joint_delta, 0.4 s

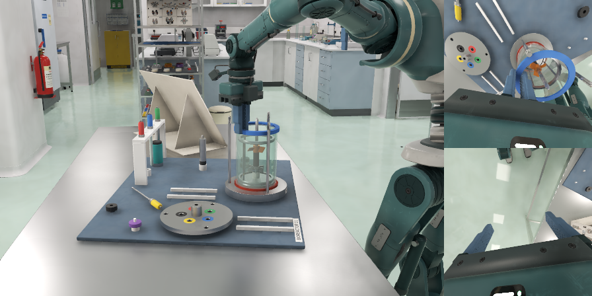R joints 117 30 -96 103 -65 92 -108, 407 -88 378, 0 0 -100, 0 100 0, 110. L joints 55 118 -75 122 -85 68 14, 225 504 199, -1 -1 -100, 15 -99 1, 11. Torso joints 467. Base. Camera -744 1142 474, 83 -49 -27, -51 -86 0

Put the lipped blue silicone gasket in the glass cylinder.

L497499497500498495501490 B500500500
